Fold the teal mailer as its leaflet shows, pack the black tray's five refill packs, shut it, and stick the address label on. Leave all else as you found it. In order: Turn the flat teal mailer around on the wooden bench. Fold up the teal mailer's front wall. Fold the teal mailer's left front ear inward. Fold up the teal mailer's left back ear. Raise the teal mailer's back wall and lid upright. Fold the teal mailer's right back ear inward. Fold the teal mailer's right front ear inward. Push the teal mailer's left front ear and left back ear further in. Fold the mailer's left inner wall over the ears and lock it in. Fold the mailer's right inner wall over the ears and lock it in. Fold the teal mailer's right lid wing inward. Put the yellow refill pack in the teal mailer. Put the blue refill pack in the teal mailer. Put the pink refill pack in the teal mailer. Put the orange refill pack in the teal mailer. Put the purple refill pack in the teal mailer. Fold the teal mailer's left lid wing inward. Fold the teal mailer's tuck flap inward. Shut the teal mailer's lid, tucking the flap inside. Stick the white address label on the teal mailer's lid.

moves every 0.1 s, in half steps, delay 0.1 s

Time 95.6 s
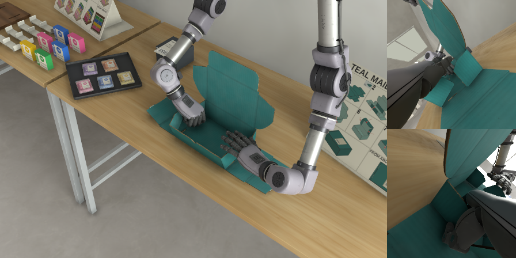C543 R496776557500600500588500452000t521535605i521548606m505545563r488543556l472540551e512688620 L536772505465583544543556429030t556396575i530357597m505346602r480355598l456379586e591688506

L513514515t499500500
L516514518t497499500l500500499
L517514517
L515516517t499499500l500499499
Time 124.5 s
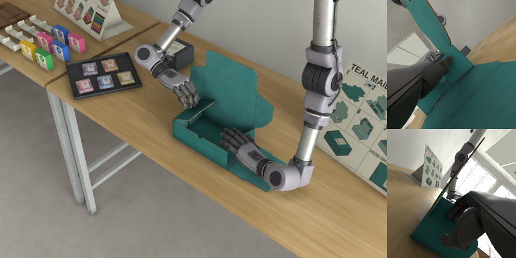C543 R495753558538587468566451443040t515519624i523571625m505576625r487575622l466576609e506685633 L534777514458580543539559429031t557397574i530356596m505346602r480355598l456378585e587690510

R515512494512500513500i501506500m500499500 Li498514514l502507508
R507510500513500515500i500499500 Li498514514l503508508
R508510501513502515500m500500501 Lt499500500i498514514l503508508
R508512501513500515500t500503500i500499500r500498500l500498500 Lt499499500i498515514l503507508
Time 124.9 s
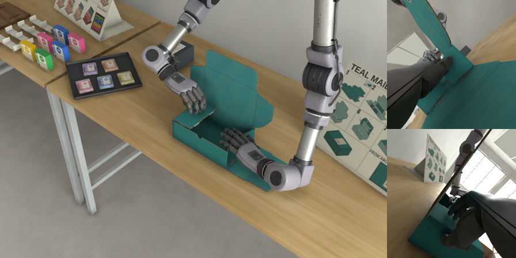C543 R498755556529593476571463440043t515518624i523577625m505575625r487575622l466576609e510684633 L534777514458580543539559429031t557397574i530356596m505346602r480355598l456379586e587690510

R508512501513500515500t500507499i500498499m500499500r500496500l501496500 Li497515515l502506507
R508512501513500515500i500499500 Lt498499500i498515514l502506507
R508514501513500515500t500505499m500499500 Lt495498500i498514514l503507508
R508516501515500514500i500501500m500500501 Lt494498500i498514514l503508508
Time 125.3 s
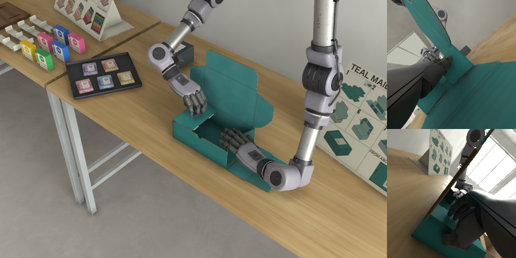C543 R498757556518597485574477437040t515520624i523575625m505574624r487572622l467572609e514684633 L534777514458580543539559429030t557397574i530357597m505346602r480355598l456378585e587690510

R508516501515500514500t500502500m500501501 Li498514514l503508508
R508516501512500513500i500501500 Li497515515l502507508
R508516501512500513500 Li497516516l503508508
R507512502509500508500 Li497516516l503507508
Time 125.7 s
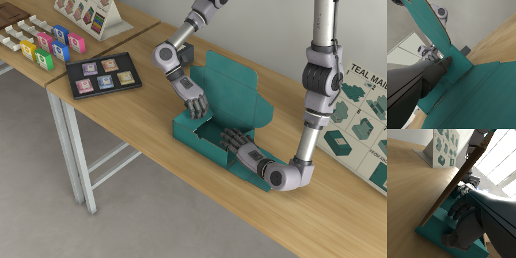C543 R499759556507600494575490435042t515518624i523576625m505575625r487572622l467572609e518684630 L534777514458580543539559430030t556396574i530356596m505346602r480355598l456378585e587690510

Rt500505500 Li497516516l502507508
Li497516516l502507507
Lt494498500i497516516l502507508
Rt501506499i500499500 Li497517516l502507508
